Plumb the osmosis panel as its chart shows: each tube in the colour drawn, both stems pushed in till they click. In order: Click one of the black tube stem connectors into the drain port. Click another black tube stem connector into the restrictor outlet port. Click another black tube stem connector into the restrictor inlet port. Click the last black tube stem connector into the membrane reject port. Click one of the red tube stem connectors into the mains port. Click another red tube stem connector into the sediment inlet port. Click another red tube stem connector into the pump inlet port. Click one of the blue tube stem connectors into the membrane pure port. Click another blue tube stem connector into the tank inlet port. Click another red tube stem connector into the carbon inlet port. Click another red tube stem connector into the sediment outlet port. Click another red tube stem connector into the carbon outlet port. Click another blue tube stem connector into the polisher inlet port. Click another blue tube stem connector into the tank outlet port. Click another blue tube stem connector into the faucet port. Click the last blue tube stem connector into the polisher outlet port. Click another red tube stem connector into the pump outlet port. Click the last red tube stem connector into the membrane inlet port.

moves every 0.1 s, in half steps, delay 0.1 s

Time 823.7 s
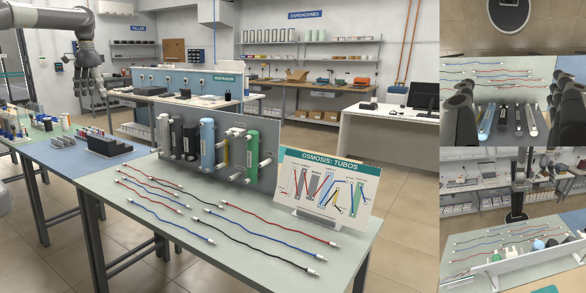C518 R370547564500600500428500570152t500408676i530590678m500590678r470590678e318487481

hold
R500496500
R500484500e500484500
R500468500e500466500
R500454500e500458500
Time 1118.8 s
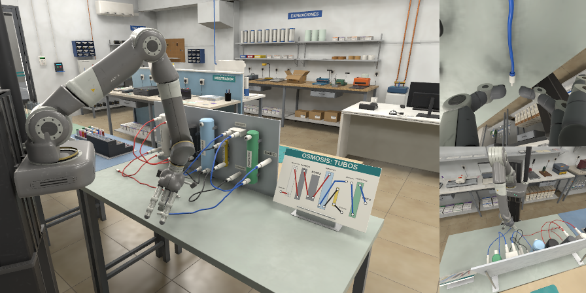C518 R441661531467594499488495401023t500476658i530623659m500522660r470625657e442501511

hold
hold
R500510500
R501524498e507520516
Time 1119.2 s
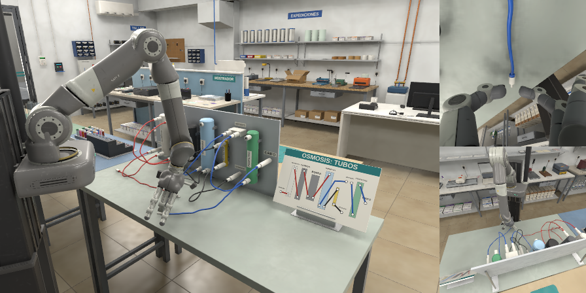C518 R441661531467594499488495401023t500476658i530623659m500522660r470625657e442501512

R499534497e506528525
R500534500e506528525
R498526499e505522519
R500514500e502512513
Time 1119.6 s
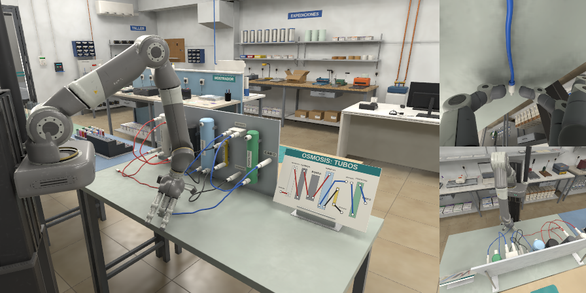C518 R441668531467594499488495401023t500476658i530623659m500522660r470625657e444507516

R500506500
hold
hold
Rt500504501i500502498m500495500
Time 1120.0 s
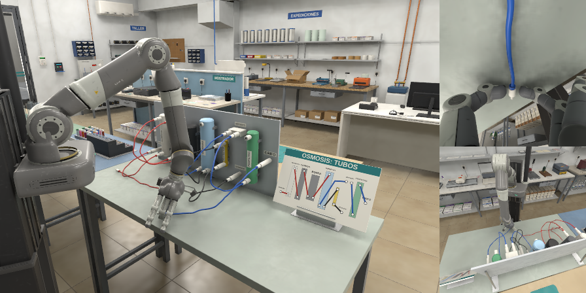C518 R441669531467594499488495401022t500476657i530623659m500522660r470625657e444508518

hold
Rm500495500
Rt500503501m500495500
Rt500503501m500495500
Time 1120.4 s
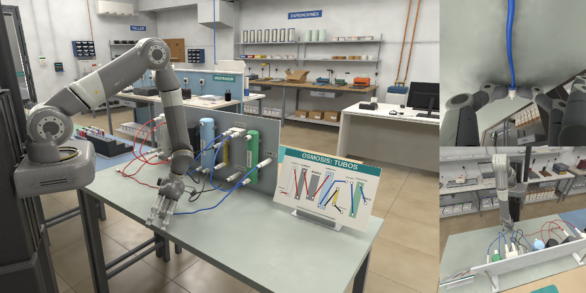C518 R441669531467595499488495401014t500480657i530622659m500517660r470625657e444508518

Rm500495500
Rt500500499m500496498
R499504497t500505497i500499500m500489493r500495505
Rt500510494i500496504m500481488r500493506
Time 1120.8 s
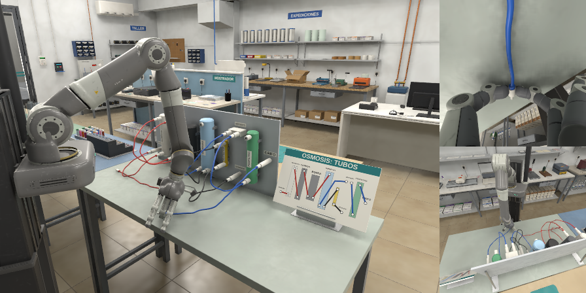C518 R441669531467595499488495401010t500481657i530622660m500514660r470625657e444508518

Rt500512493i500493506m500480487r500493506
Rt500513494i500492506m500480488r500492506
Ri500491506r500492506
Ri500492506r500492506
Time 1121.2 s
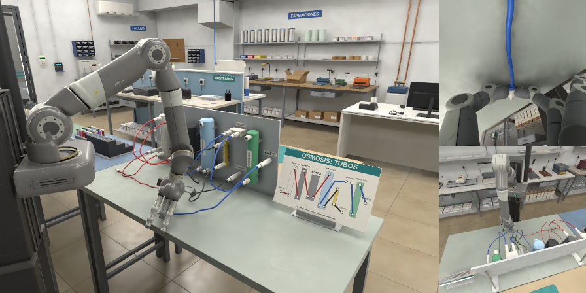C518 R441670530467595499488495401007t500482656i530617663m500512659r470616664e444508518

Ri500492506m500479487r500492505
Rr500492505
R500490500500500500500t500518489m500471479r500493504
R499468495500504500500t500520488i500492506m500468476r500493504e480470498
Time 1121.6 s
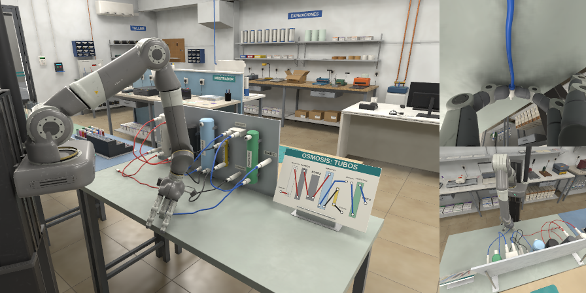C518 R441669530467595498488494401007t500482657i530616665m500512660r470606671e444508518

R497438482501512498500t500522487m500467475r500494503e459444494
R495410465499524497500t500521488i500497502m500468476r500495503e436420490
R494396455498534496500t500517490i500497502m500472480r500495502e425408477
R495394453493540496500t500518489i500499501m500469478e422410463
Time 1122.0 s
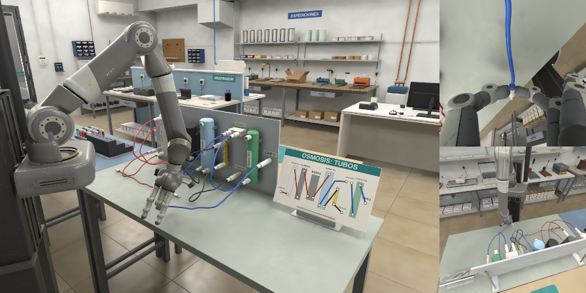C518 R440657526469595501478494403006t500483657i530609670m500513660r470600674e435496517

R501394452489542496500t500520487m500467474
R508394451487544495500t500521486m500465473r500498501
R515394455486548496500
R525396459484550500500m500465472
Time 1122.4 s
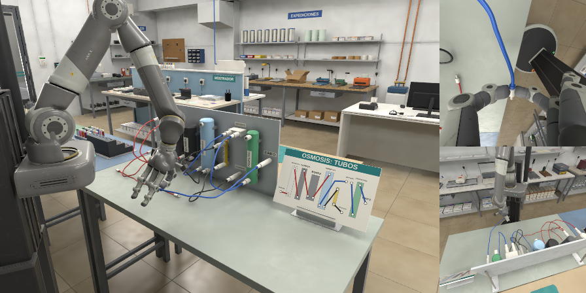C518 R441630515476597505444490418006t500483657i530606672m500513661r470595676e416477508

R540400468483552501500
R559406484484554504500
R574420500487554506500
R588438517490554508500
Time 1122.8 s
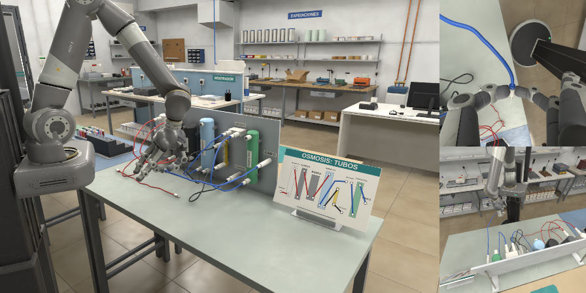C518 R451609510476597504416482449006t500483657i530606672m500513661r470594677e402468500

R594454533493554512500
R597468544497554512500
R596480550503554511500
R592488552506554510500
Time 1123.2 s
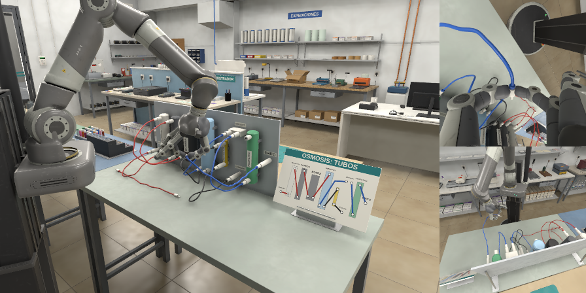C518 R471599518472595512405473487006t500483657i530606672m500513661r470594677e410473505

R591492554508554510500
R590496560511554509500
R588500564515554506500
R588502566516554505500
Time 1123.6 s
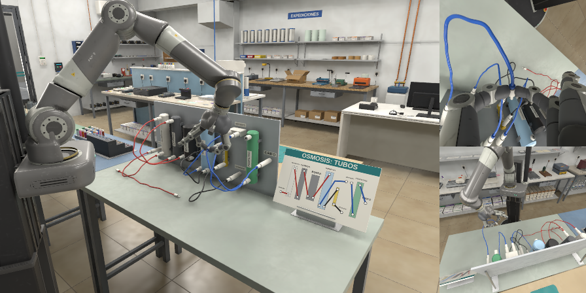C518 R491597531473592530409466524006t500483657i530606672m500513661r470594677e423482509

R588502571514552504500
R588504575513548501500
R581506576512540500500
R573504573509530501500
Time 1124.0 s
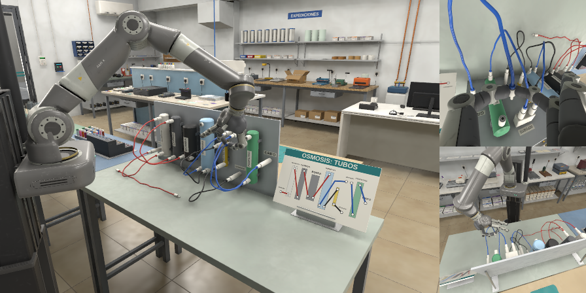C518 R510598547485587546424459551006t500483657i530606672m500513661r470594677e433490510

R558502563504518500500
R540504542
R522502525
R508500510t500520487m500467474
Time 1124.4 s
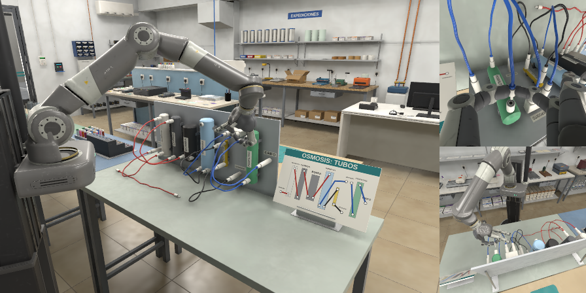C518 R521598559489586550430457558006t500483657i530606672m500513661r470594677e439498513

Rt500517489i500499500m500471478r500497501
Rt500514492i500498501m500475483r500494502
Rt500510494m500480487
Rt500509495i500504498m500482488r500498501
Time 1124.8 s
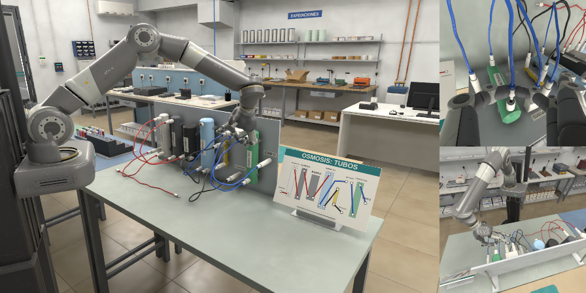C518 R522598559490586550430458558006t500483658i530601675m500513661r470591678e439499514

R502500501i500506496r500502499
R506502506500502500500
R510502511497502501500r500504498
R509502512i500498501
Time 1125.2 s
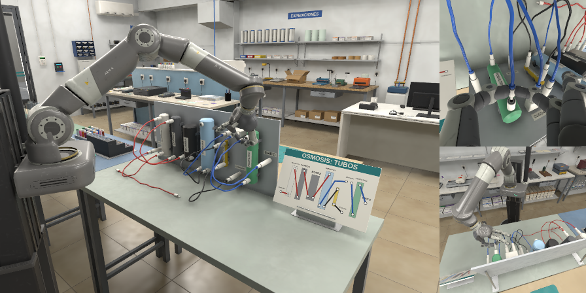C518 R522599560490586550431458559007t500483658i530605672m500512661r470591678e439499514

R508500510
R506500506
R506498506i500497501r500501500
R506500506
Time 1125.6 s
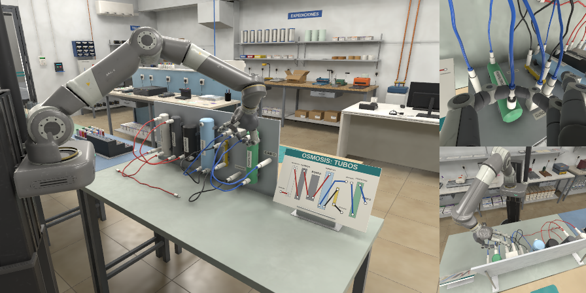C518 R524599562490586549431458559007t500483658i530603673m500513661r470593676e441501515

R506500506t500512493i500498501m500478485
R507500509t500514492i500496502m500475483
R510500511t500516490m500472479
R511500513t500518489m500469477
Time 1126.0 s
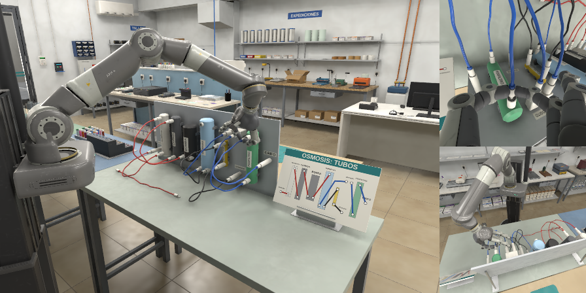C518 R525599563490586549431458559006t500483658i530599675m500513661r470594676e441502515

R509500512t500520487i500498501m500467473
Rt500521487m500466472
Rt500521486i500498500
hold
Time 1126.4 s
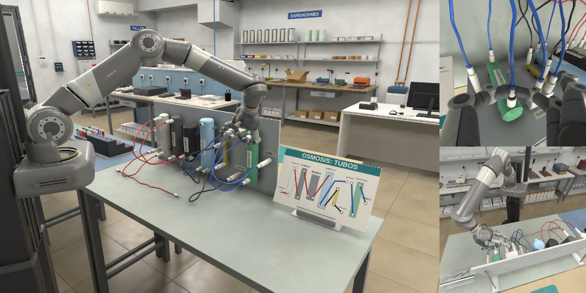C518 R525599564490586549431458559006t500483657i530596676m500513661r470594676e442503516

hold
R509498512
R513498517
R516498521
R516498524
